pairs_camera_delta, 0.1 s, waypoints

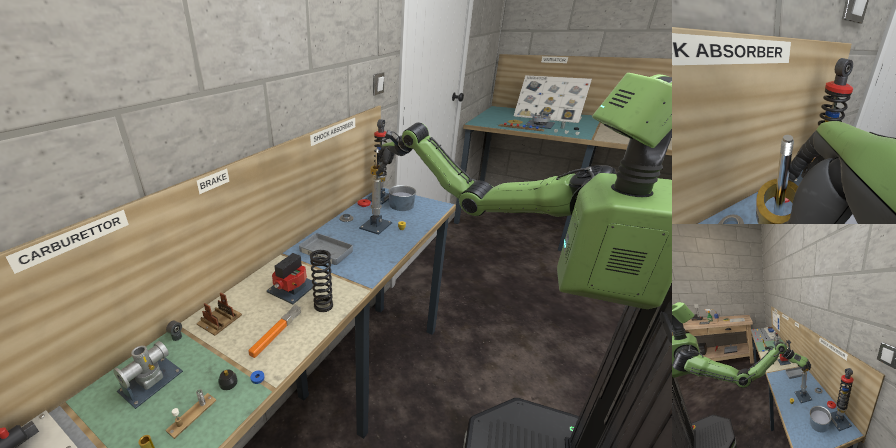R 155 -209 1451, -45 75 49, -4 -56 83, 27, tips 15 17 124, 14 75 125, 6 45 62, -10 43 56. Base. Camera 768, -3 -88 -48

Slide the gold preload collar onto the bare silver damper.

position x=+1 y=+18 z=+10 rotation rx=-0.3 ry=+0.5 rz=+0.3 grip=-15 thumb thumb_x=+1 thumb_y=+15 thumb_z=-3 index index_x=+2 index_y=-14 index_z=-3 middle middle_x=+0 middle_y=-1 middle_z=+1 ring ring_x=+0 ring_y=+0 ring_z=+0 | base forward=+0 left=+0 turn_left=+0.0
